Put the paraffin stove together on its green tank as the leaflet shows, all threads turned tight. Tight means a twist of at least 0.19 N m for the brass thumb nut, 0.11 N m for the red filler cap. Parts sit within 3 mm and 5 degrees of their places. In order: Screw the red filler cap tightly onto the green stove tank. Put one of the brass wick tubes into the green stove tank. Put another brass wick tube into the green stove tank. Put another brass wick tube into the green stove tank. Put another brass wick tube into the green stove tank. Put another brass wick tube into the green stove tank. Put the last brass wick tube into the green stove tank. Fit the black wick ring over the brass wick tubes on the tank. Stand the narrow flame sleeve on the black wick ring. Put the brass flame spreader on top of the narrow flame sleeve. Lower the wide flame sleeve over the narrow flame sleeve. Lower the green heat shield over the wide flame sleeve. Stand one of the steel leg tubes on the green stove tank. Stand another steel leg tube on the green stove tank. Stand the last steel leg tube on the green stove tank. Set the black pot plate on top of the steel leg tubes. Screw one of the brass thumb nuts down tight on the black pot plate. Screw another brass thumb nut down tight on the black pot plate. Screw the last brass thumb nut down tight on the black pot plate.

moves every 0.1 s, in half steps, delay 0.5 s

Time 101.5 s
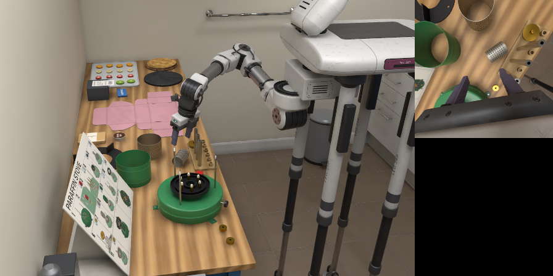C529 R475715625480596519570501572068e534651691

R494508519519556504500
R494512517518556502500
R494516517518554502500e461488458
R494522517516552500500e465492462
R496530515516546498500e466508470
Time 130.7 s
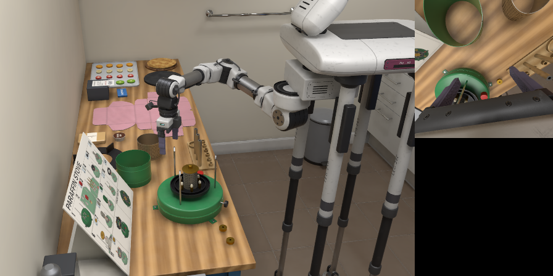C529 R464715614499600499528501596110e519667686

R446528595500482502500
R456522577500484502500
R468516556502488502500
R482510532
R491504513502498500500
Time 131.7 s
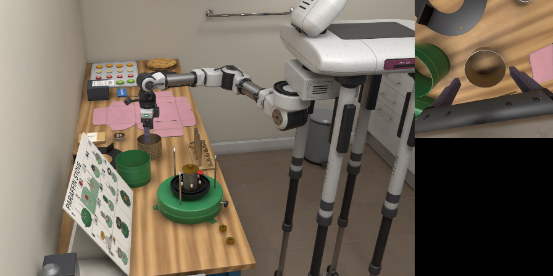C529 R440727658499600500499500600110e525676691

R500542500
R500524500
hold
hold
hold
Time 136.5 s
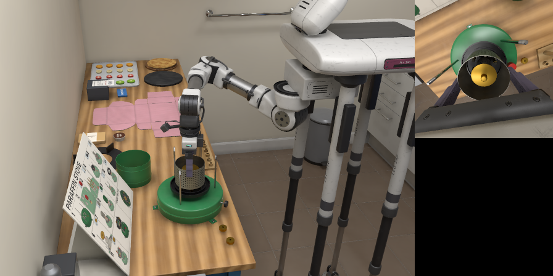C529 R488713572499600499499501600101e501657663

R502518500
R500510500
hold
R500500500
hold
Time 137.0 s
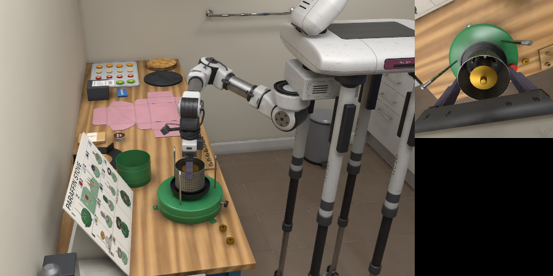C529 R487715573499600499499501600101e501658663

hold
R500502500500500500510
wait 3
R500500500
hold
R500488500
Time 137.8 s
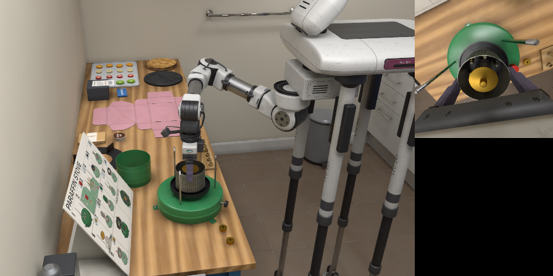C529 R488717572499600500499500600101e501659663

R500468500
R498440500
R496414502
R483410508500498500500
R464426516500496500500
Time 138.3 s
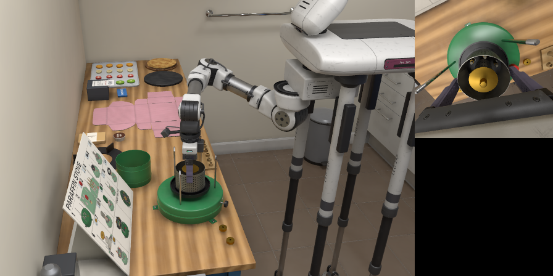C529 R488717573499600500499500600110e501659663

R441462527500494500500
R421504535500492500500
R410538540500492500500
R406554543500492500500
R406558543500492500500
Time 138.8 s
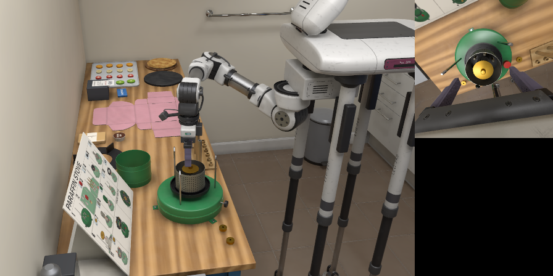C529 R486700574499600499498500600110e503653663

R406560543500492500500
R406560543500492502500
R408560543500490502500
R412558540500490502500
R416554538500492502500
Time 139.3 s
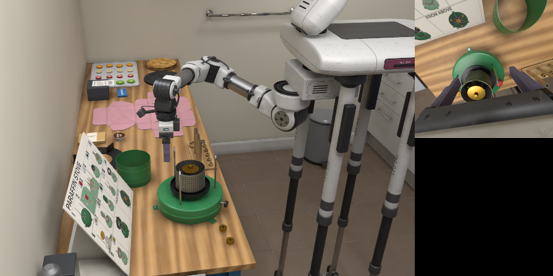C529 R463706584500600499491501600110e502660665

R429546530500494502500
R448532522
R471518511
R487506506
R496502500500498500500
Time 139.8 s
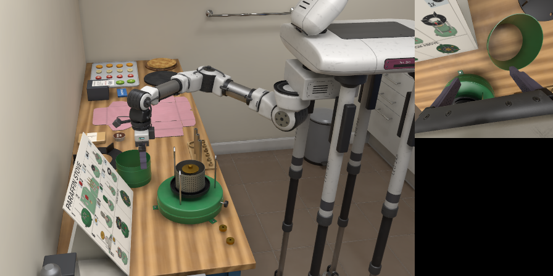C529 R440720594500600499483501599110e499669664

R500500500
hold
R502502500500500502460
R506514495500500502460
R509528491500502500460
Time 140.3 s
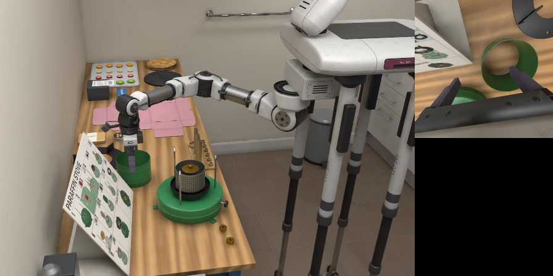C529 R433724597499600499481501598110e498671662

R507534491500502500460
R504530496500500500460
R500518500500500500460
R500506502500500500460
R500500500500500500467
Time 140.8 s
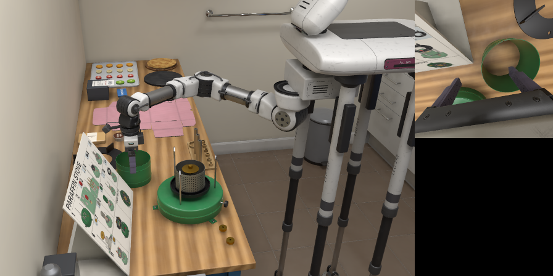C529 R433727596499600499481501598092e498673662

hold
hold
hold
hold
R500500500500500500478
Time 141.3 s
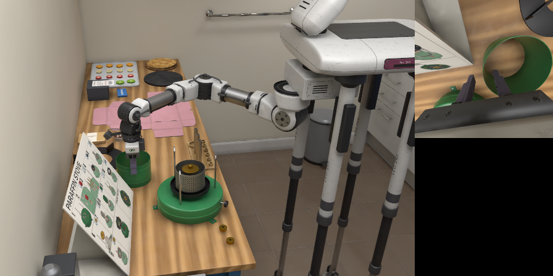C529 R434731596499600499481501598026e498675662

hold
hold
hold
R500486500
R500462500
R500428500
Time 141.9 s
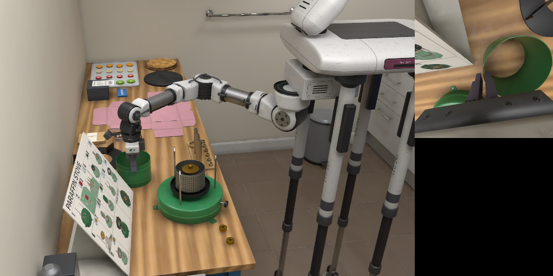C529 R434731596499600499481501598004e497675662

R502400500
R506386497
R511382491
R522384483
R536388476
R549398466
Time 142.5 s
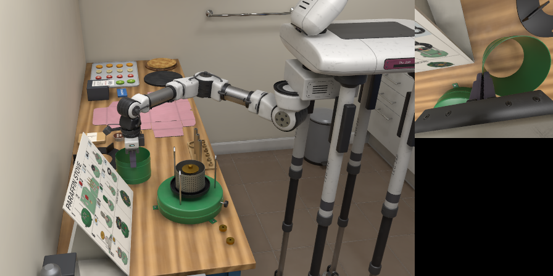C529 R434722596499600499481501598004e498669662

R560410457
R571424450
R580438445
R588452440
R591464435
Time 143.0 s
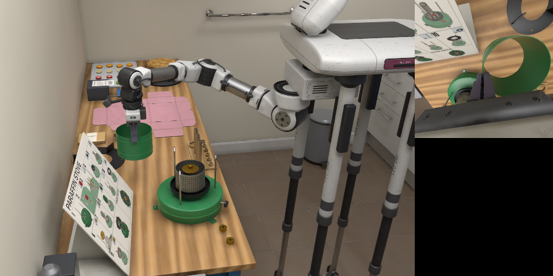C529 R440693592499600499481501598004e500654658

R593476433
R593484433
R593494435e501474474
R590506438e501476472
R582526440
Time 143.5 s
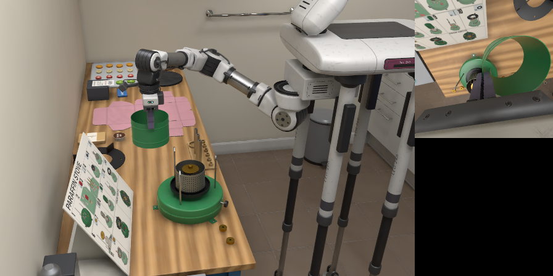C529 R459677579499600499481501598004e502645655

R569548450
R548570464
R524586483
R507594495
R502594500
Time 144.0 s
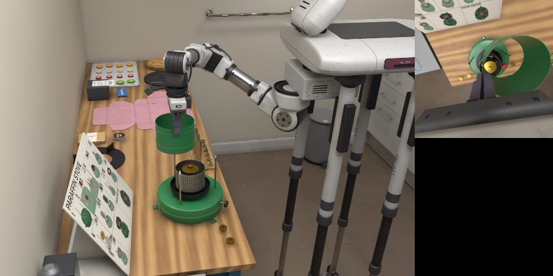C529 R482676563499600499481501598004e502640649

R500580500
R500558500
R500534500
hold
hold
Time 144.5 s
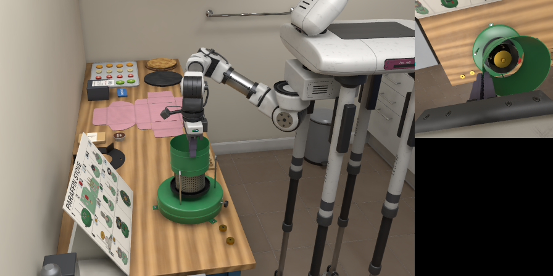C529 R491693557499600499481501598004e498645647

hold
hold
R500510502504500500500
R500522502504500502500
R500526502
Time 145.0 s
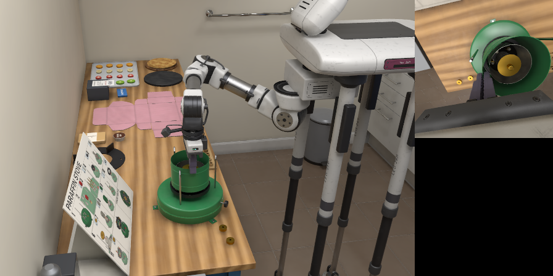C529 R491706556499600499481501598004e496651648

R500522500
R500512500
hold
R500500500502500500500
hold
hold
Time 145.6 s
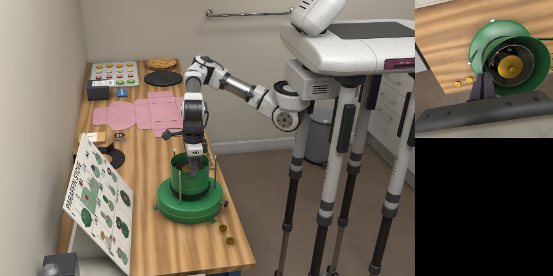C529 R491710557499600500481499598004e496652647

R500502502500500500525
hold
hold
R500502500
hold
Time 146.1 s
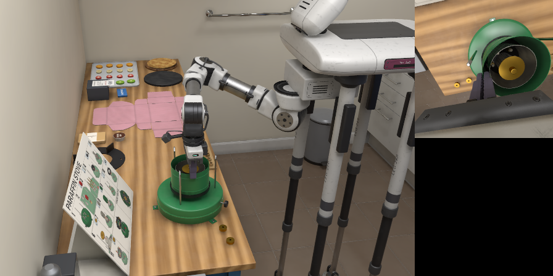C529 R491711557499600501481499598004e495652647

hold
hold
hold
R500488500
R500470502
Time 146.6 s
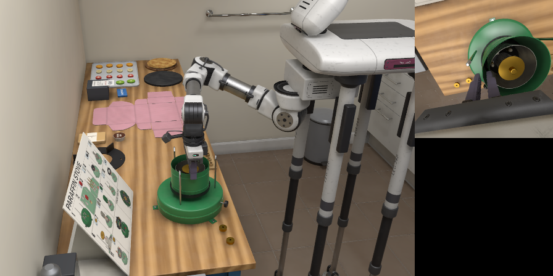C529 R491711557499600501481499598028e495653647

R500458522500502500500e517478522
R502462556500508500500e532476553
R504472586500512500500e543488582
R506484604500514498500e553500597
R506494610500514498500e560512602
R507500612500514500500e568514599
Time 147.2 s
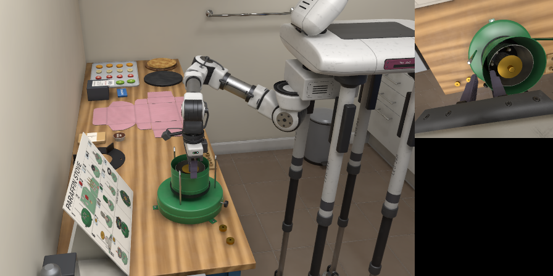C529 R491708557499600501481499598029e496651647

R504504610500514500500
R504506610500514500500
R504508610500514500500
R507510612500514500500
R507512612500516498500
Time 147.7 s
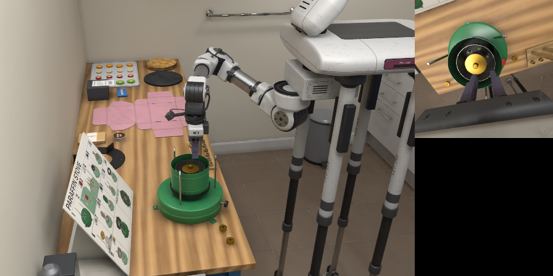C529 R492703583499600500493500600029e510650672

R504516610500516498500
R504526606502514500500
R505534600502512500500
R505540580500510500500e572530532
R502544552500508500500
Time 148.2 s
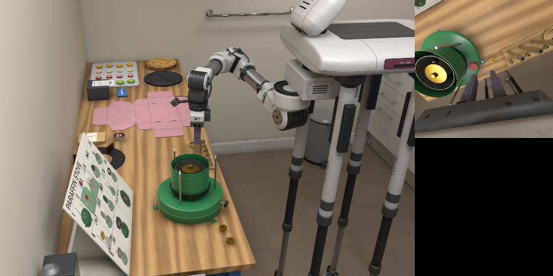C529 R493705611499600499505501600029e532658693

R501536524
R499518508
R500504502
hold
hold
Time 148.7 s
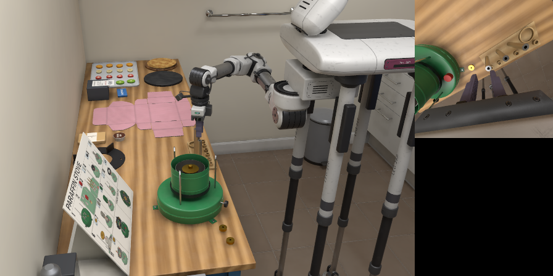C529 R494713632499600499515501599029e551666703

R500526500
R500552500
R500560500
R500548500
R500528500
hold
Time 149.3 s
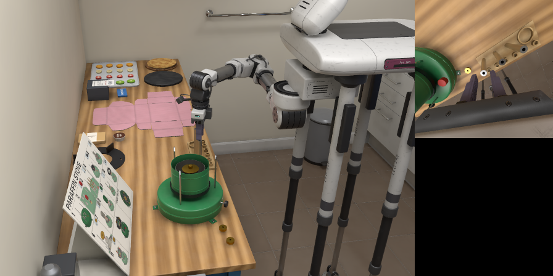C529 R494716633499600500516500599029e552668703

R500500500
hold
hold
R500500500500500500472
hold
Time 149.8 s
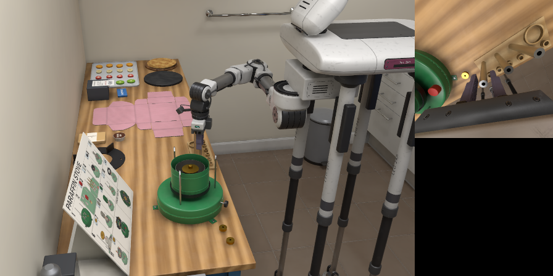C529 R494727634499600500516500599029e552673704

hold
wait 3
R500488500
R500466500
R497444494500502500500
R492428485500504500500
